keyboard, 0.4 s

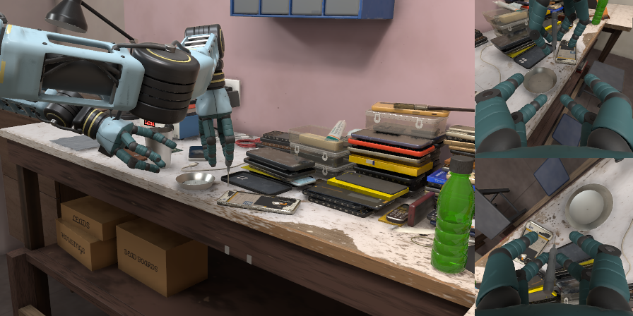R -33 278 998, 13 99 -6, -20 8 98, 44, tips 19 -30 131, 19 30 131, -19 10 129, -19 -14 131. L -157 293 1024, 89 42 -16, -17 0 -98, 87, tips 19 52 131, 19 -51 131, -19 -18 131, -19 18 131. Camera 1070, 0 27 96, 100 -1 0

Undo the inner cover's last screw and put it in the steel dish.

R> d3 f1 s10 L> x1
